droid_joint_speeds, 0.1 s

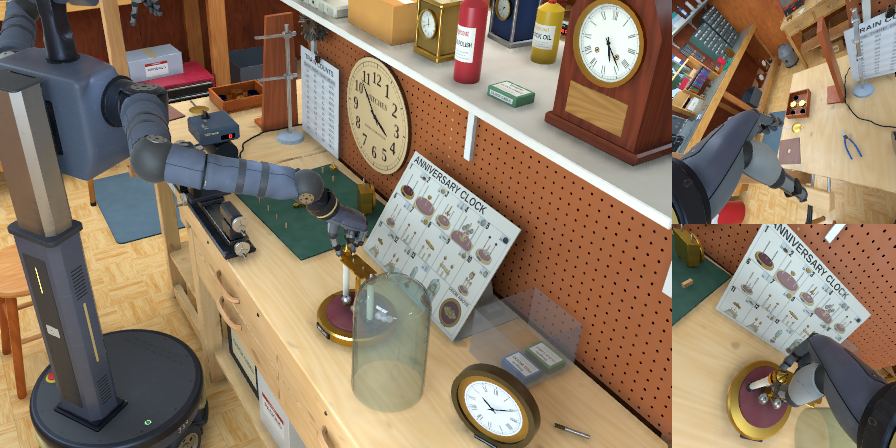R joints 83 139 -99 85 113 -42 -27, 85 -765 178, -1 0 -100, 80 -59 0, 10, tips 15 28 125, 15 62 126, 7 44 65, -10 41 57, -21 41 52. L joints 108 42 -71 102 78 -99 56, 541 176 456, 0 0 -100, -100 0 0, 96, tips 15 12 123, 21 -106 124, 4 -106 125, -13 -107 122, -28 -104 102. Torso joints 717. Base. Camera -1114 -1381 1111, 74 40 -54, 48 -88 0

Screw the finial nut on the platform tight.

[-1.22, -0.14, -0.12, 0.41, -0.53, 1.02, 2.21, 1.00, 0.000, 0.000, 0.000, 0.000, 0.000, 0.000, 0.000, 0.010, -0.006, -0.009, 0.008, -0.006, -0.005, 0.012, 0.000, -0.04, 0.03, -0.01, 0.04, -0.02, 0.03, 0.01, 0.00, 0.000, 0.000, 0.000, 0.000, 0.000, 0.000, 0.000, 0.000, 0.000, 0.000, 0.000, 0.000, 0.000, 0.000, 0.000, 0.019, 0.000, 0.000, 0.00]
